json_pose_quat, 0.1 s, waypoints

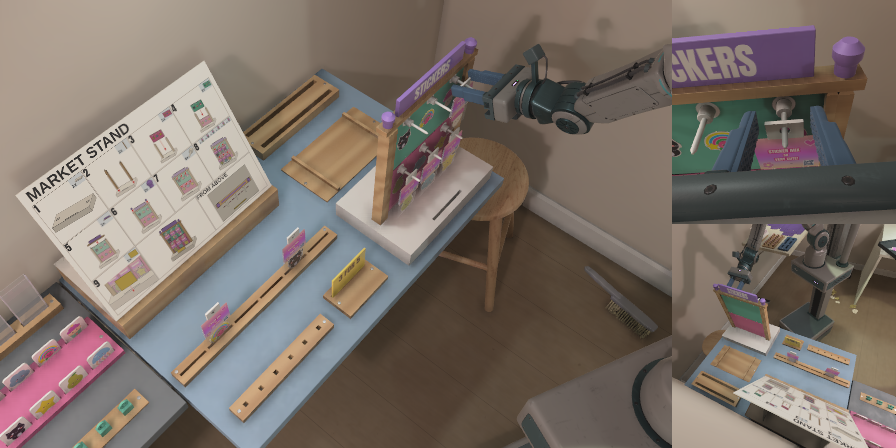R 714 37 304, 85 42 -34, 44 -90 0, 44. Base. Camera -56 643 1218, 52 -23 -83, -40 -92 1
{"arm": {"position": [0.714, 0.037, 0.304], "rotation": [0.130, -0.796, -0.186, -0.562], "gripper": 0.044}, "base": [0.000, 0.000, 0.000]}

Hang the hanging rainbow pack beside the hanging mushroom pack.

{"arm": {"position": [0.692, 0.029, 0.303], "rotation": [0.131, -0.797, -0.183, -0.560], "gripper": 0.045}, "base": [0.000, 0.000, -0.001]}
